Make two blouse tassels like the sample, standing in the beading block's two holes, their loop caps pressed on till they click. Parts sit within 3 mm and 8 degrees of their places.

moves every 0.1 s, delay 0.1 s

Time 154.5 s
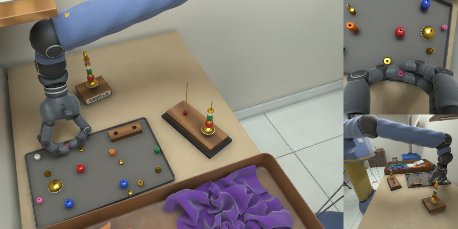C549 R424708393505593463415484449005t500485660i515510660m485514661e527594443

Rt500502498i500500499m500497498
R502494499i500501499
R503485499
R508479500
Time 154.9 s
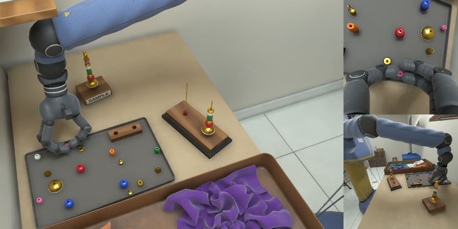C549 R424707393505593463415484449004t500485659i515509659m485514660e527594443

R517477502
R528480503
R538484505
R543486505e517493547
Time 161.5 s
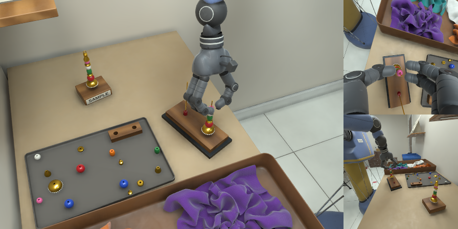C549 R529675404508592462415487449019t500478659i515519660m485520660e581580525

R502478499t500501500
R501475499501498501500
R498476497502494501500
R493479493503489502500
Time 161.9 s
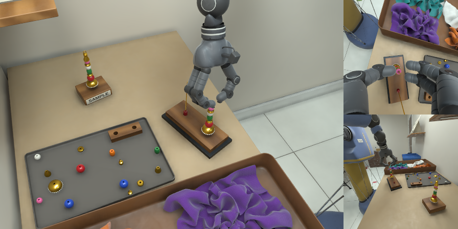C549 R529667404508592463416486448019t500478659i515520660m485520660e582577526

R489487490505485503500
R486496487505484503500e471489475
R484503485505484503500e471486475
R485506486504484504500e475481475
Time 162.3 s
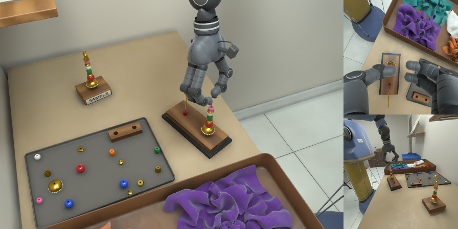C549 R523662400512595471431487429018t500479659i515520660m485520660e568570514

R485507487504484505500e478483477
R486507488504484506500e479487476
R486508487504484506500e480483475
R486509487503485506500e482484475
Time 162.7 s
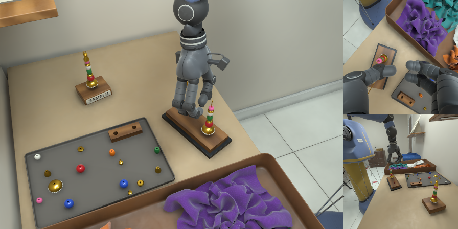C549 R516666394511597479452487413018t500479659i515520660m485520660e558562503

R486509487503485506500e484492479
R486510489502484506500e485498480
R487511489502484506500
R487511489502485506500
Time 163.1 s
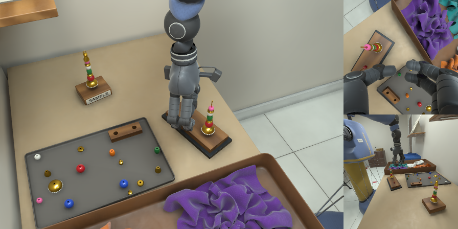C549 R510671390508598485473487405018t500479659i515520660m485520660e553559495

R488511488501485506500
R488512489501484506500
R489513490501484506500
R489513490500484507500
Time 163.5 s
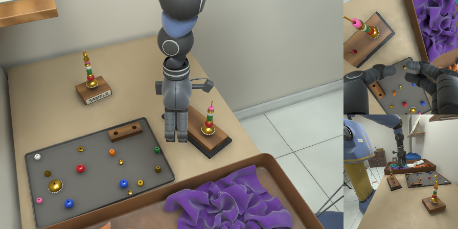C549 R504676385504599488498488401018t500479659i515520660m485520660e548560488

R489513489499484507500
R489513490499485506500e495514496
R489514491499485506500
R489514491498484506500
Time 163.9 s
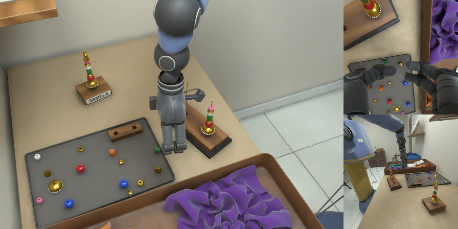C549 R498683381498599487523488404018t500479659i515520660m485520660e545564484

R489514491498484506500
R490515492498484506500
R492516492497484506500
R494517494497485506500
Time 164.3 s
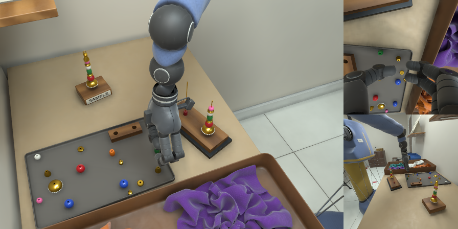C549 R493690377493598483548489413018t500479659i515520660m485520660e543568483

R496519497497486505500e502513506
R498518498497488504500e502511505
R500512498498492503500
R501505499
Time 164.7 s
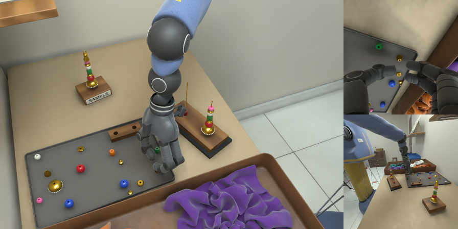C549 R490699375491597477566489426018t500479659i515520660m485520660e543573484

hold
hold
R501503499
R501509499
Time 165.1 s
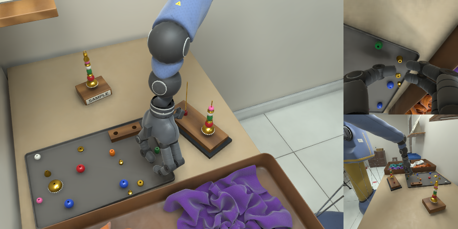C549 R490701375491597476568489428018t500479659i515520660m485520660e543574484

R501512499
R500511499
R501511499
R501510499
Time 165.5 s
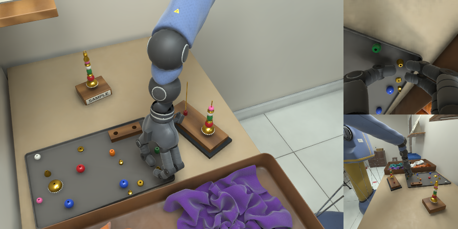C549 R490706375491597476568489428018t500479659i515520660m485520660e542578483

R501505499
hold
hold
Rt500505500i500495500m500495500
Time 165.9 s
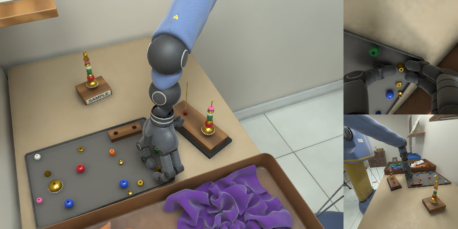C549 R490709375491597476568489428018t500479659i515520660m485520660e542579483

hold
Ri500495500m500495500
Rt500504500i500495500m500495500
Rt500499500i500500499m500495500
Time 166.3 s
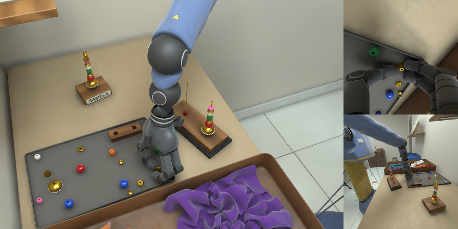C549 R490709375491597476568489428010t500483659i515516660m485514660e542579483

Ri500500499m500495500
Ri500500499m500495500
Rt500502499i500499500m500500499
Rt500503499i500498500m500500499
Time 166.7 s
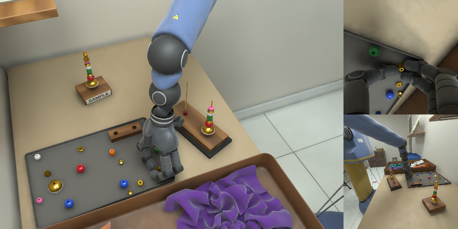C549 R490709375491597476568489428008t500482659i515516660m485509660e542579483

hold
R501494499
R501486499e501493501
R501477500500499500500i500497499e502487502
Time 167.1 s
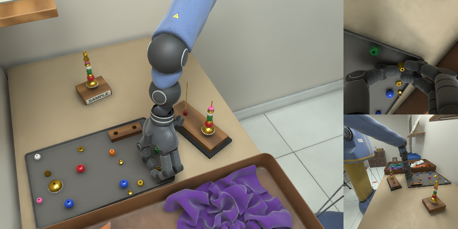C549 R490706375491597476568489428007t500483659i515517660m485510659e543577483

R503471501500497500500e505485507
R508467504500494500500e508485511
R514464509500491500500e512483516
R520461514500490500500e516478519
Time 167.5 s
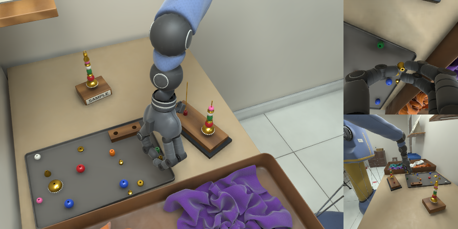C549 R492695377492597475573489433007t500483659i515516661m485510659e545572486

R526462518501489500500
R530463521500488499500
R532465523500488499500
R534468524501488499500
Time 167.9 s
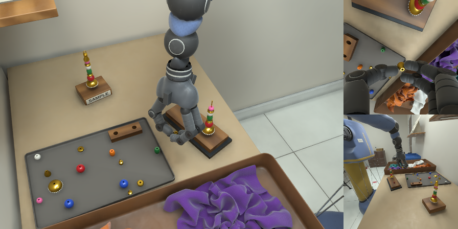C549 R504678385496596474584489446007t500483659i515516661m485510659e554562497

R535471525501488499500e528487528
R536475525500488499500e530490528
R537479525500488499500
R533484523501490499500
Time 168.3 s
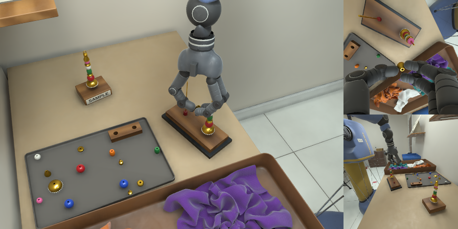C549 R519666397500596474592490462007t500483659i515516661m485510659e567556510

R524489517501493499500
R515494510501495499500
R507497503
hold
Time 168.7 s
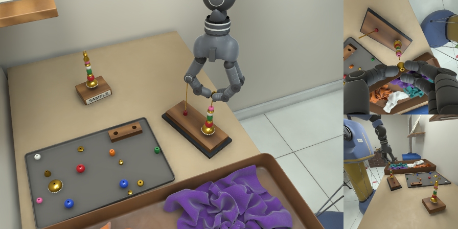C549 R528662404503597474595490472007t500483659i515516661m485510659e576556518

hold
R500503500499500496500
R499506501498500493500
R498506501498500494500
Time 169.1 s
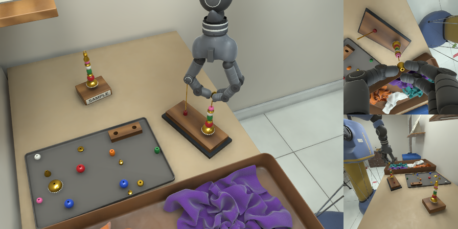C549 R528664404509596473595483472007t500483659i515516661m485510659e575557518

R499505500498500496500
R501504499499500498500
R502503499e500500500
R501503499
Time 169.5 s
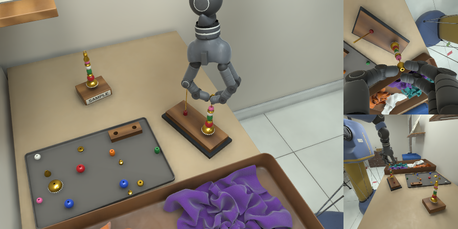C549 R528667404513595471594479472007t500483659i515516661m485510659e574558517

R501503498
R501505499
R501507500
R501510499i500496498
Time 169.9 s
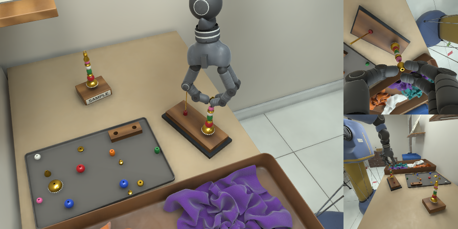C549 R527669404513595471594479472007t500483659i515516661m485510659e574559517

R501512499
R501508499
hold
hold
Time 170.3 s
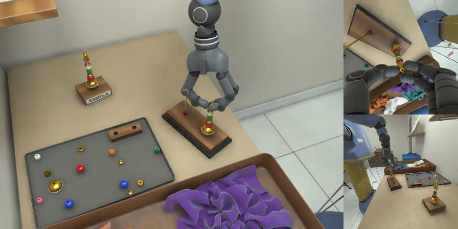C549 R527673404513595471594479472007t500484659i515516660m485510659e573561517

hold
hold
Rt500501500i500498499
Ri500499500
Rt500499500i500501500m500501500
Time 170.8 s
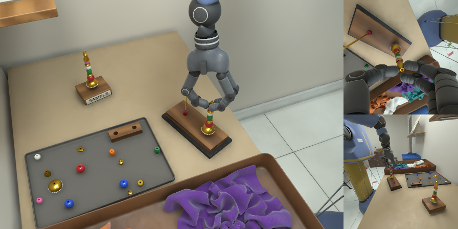C549 R527673404512595471594479472007t500484659i515516660m485510659e573561517

Rt500498500i500502500m500503500
Rt500496500i500504500m500504500
Rm500504500
Rt500498500i500501500m500506501
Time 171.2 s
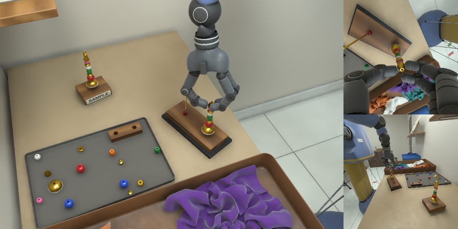C549 R527673404512595471594479472012t500481659i515518660m485513659e573561517

Ri500499500
R501497499
R502490499t500501500
R501482499
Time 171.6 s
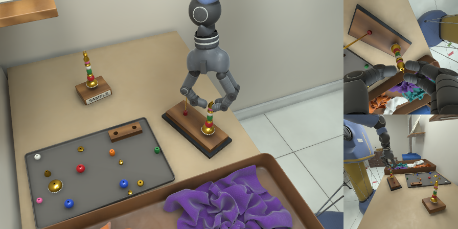C549 R527672404512595471594479472016t500480659i515518660m485518660e573561517

R500476498501500500500
R496475497502499500500e498486495
R481486492503499501500e486487485
R468501486504499502500e473492473
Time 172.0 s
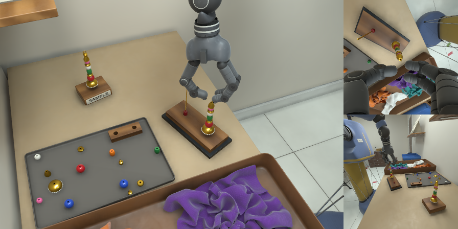C549 R525663404512596473594480472015t500481659i515518660m485518660e574557516

R461513483505498502500e466496466
R459520484505498503500e466500464
R460522484505499503500e468502464
R460521484505499504500
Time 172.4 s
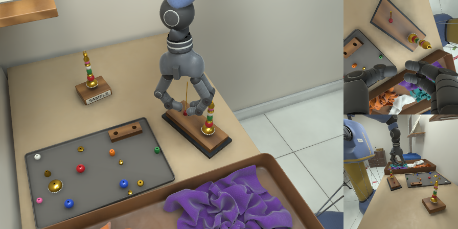C549 R505671396510598481595485474015t500481659i515518660m485518660e556554497

R459521484506498504500
R459520484506498504500
R460521483505499504500e473507460
R459522484505499504500e474508458
